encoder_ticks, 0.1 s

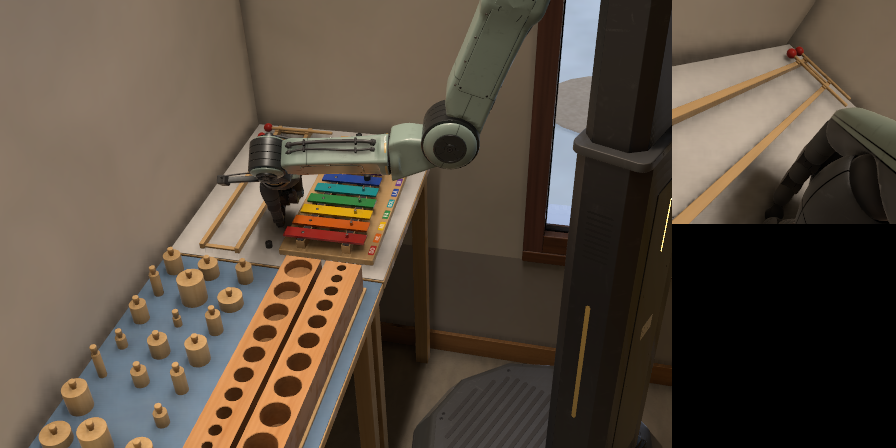R joints -31 13 75 -38 -86 89, 568 149 760, 1 -2 -100, 57 -82 2, 5, tips 20 38 148, 21 72 149, 8 53 89, -13 48 79. Torso joints 711. Base. Camera -510 1148 1814, 54 -59 -60, -77 -63 -8
1692,2197,2898,1613,1068,3057,5,20,38,148,21,72,149,8,53,89,-13,48,79,711,0,0,2048

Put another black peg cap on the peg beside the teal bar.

1692,2197,2898,1613,1068,3057,8,19,37,149,21,74,150,8,53,90,-13,48,80,711,0,0,2048
